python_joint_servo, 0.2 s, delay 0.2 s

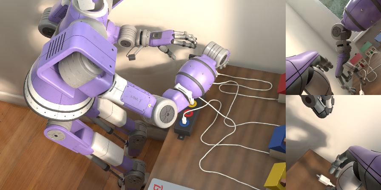R joints 56 -1 -52 78 39 -65 -22, 442 160 32, -3 1 -100, 31 95 0, 31, tips 15 23 124, 24 70 125, 6 70 126, -10 40 66. L joints -29 11 2 135 -2 0 1, 318 192 118, 70 2 -71, -70 21 -69, 96, tips 15 12 123, 21 -106 124, 4 -107 125, -13 -107 122. Torso joints 442. Base. Camera 383 -972 1260, -14 64 -76, 99 4 -15
right.servo_j([0.983, -0.021, -0.901, 1.353, 0.684, -1.130, -0.392])
right.gripper.move(0.031)
right.move_thumb(0.015, 0.023, 0.124)
right.move_index(0.024, 0.070, 0.125)
right.move_middle(0.006, 0.070, 0.126)
right.move_ring(-0.010, 0.040, 0.066)
left.servo_j([-0.507, 0.189, 0.032, 2.351, -0.034, 0.007, 0.014])
left.gripper.move(0.096)
left.move_thumb(0.015, 0.012, 0.123)
left.move_index(0.021, -0.106, 0.124)
left.move_middle(0.004, -0.107, 0.125)
left.move_ring(-0.013, -0.107, 0.122)
torso.move(0.442)
base.move(0.000, 0.000, 0.000)

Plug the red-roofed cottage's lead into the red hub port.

right.servo_j([0.986, -0.017, -0.941, 1.303, 0.697, -1.067, -0.396])
right.gripper.move(0.019)
right.move_thumb(0.015, 0.029, 0.124)
right.move_index(0.024, 0.064, 0.125)
right.move_middle(0.006, 0.064, 0.125)
right.move_ring(-0.010, 0.040, 0.067)
